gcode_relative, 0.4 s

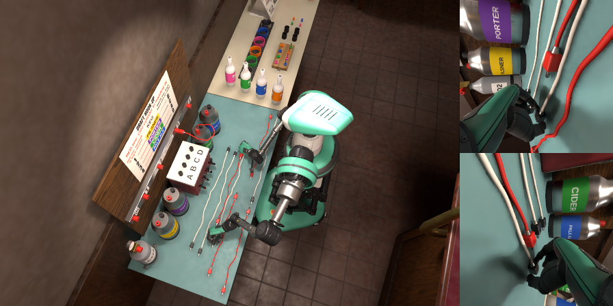R 371 -92 15, 1 -71 -71, 100 1 0, 15, tips 15 25 124, 15 66 125, 7 44 74, -10 40 66, -21 39 59. L 369 562 16, 0 71 -71, -100 -1 -1, 14, tips 15 -25 124, 15 -64 125, 7 -44 74, -10 -40 66, -22 -39 59. Base. Camera 100 830 1857, 18 -41 -89, -95 -32 -4

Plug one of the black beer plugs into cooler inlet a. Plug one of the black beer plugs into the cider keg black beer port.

T1 G91 G1 X0.0 Y0.2 Z-0.4 A0.0 B0.0 C0.0 S5.8
T1 M100 (thumb) 0.2 5.6 0.1
T1 M100 (index) 0.2 -6.5 0.1
T2 G91 G1 X0.0 Y0.0 Z0.0 A0.0 B0.0 C0.0 S0.0
T2 M100 (thumb) 0.1 -4.8 0.1
T2 M100 (index) 1.1 5.8 0.2
